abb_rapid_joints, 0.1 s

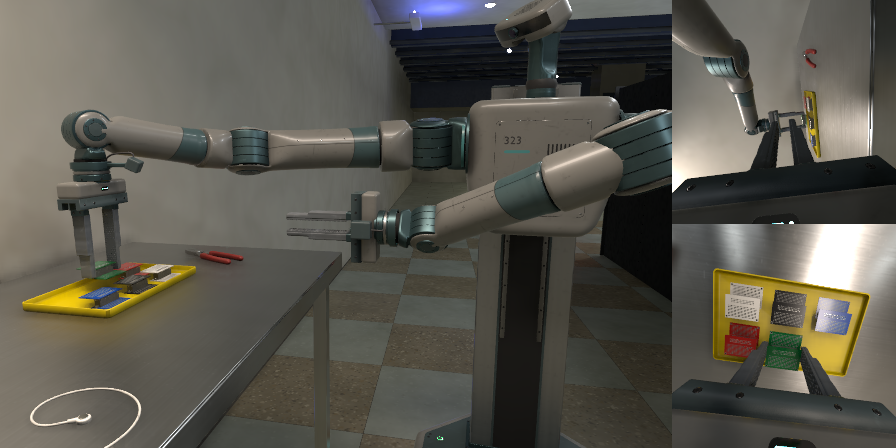R joints 80 73 -67 49 79 -99 60, 514 -814 44, 0 1 -100, 100 8 0, 59. L joints 90 -17 -114 98 -41 -36 -137, 384 -467 123, 4 -100 0, 0 0 -100, 19. Torso joints 613. Camera 1214 -126 274, -94 -29 -17, -29 96 0
T_ROB_R: MoveAbsJ [80.0,73.0,-66.6,48.9,79.2,-98.7,59.8], vmax, fine, tool0;
T_ROB_R: g_MoveTo 58.9;
T_ROB_L: MoveAbsJ [89.8,-16.9,-113.9,97.7,-40.8,-36.0,-137.1], vmax, fine, tool0;
T_ROB_L: g_MoveTo 19.5;
Set_torso [612.9];

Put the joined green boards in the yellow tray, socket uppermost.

T_ROB_R: MoveAbsJ [79.5,73.2,-66.6,49.1,79.5,-98.2,59.9], vmax, fine, tool0;
T_ROB_R: g_MoveTo 49.9;
